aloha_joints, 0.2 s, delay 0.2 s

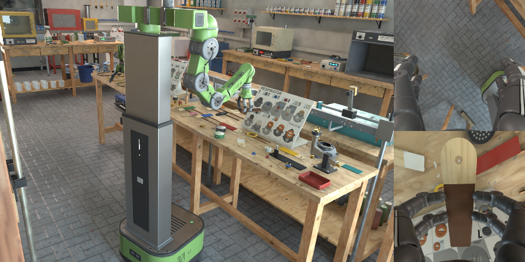R joints 9 -14 49 87 105 165 44, 453 -253 967, 6 0 -100, 62 79 3, 37, tips 18 -26 131, 18 27 130, -18 27 131, -18 -26 130. L joints 72 -25 73 75 49 -132 97, 212 612 1027, 10 30 -95, 52 -83 -20, 126, tips 18 74 147, 18 -74 147, -18 -74 147, -18 74 147. Torso joints 784. Base. Camera -1242 -1201 1574, 74 57 -37, 62 -78 5
[1.265, -0.428, 1.268, 1.303, 0.848, -2.306, 1.690, 1.00, 0.018, 0.074, 0.147, 0.018, -0.074, 0.147, -0.018, -0.074, 0.147, -0.018, 0.074, 0.147, 0.154, -0.248, 0.850, 1.521, 1.835, 2.882, 0.773, 0.30, 0.018, -0.026, 0.131, 0.018, 0.027, 0.130, -0.018, 0.027, 0.131, -0.018, -0.026, 0.130, 0.784, 0.000, 0.000, 0.000]

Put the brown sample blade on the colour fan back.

[1.265, -0.428, 1.268, 1.303, 0.847, -2.306, 1.690, 1.00, 0.018, 0.074, 0.147, 0.018, -0.074, 0.147, -0.018, -0.074, 0.147, -0.018, 0.074, 0.147, 0.459, -0.227, 0.798, 1.551, 1.837, 2.873, 0.809, 0.18, 0.018, -0.014, 0.125, 0.018, 0.009, 0.123, -0.018, 0.009, 0.123, -0.018, -0.009, 0.123, 0.784, 0.000, 0.000, 0.000]
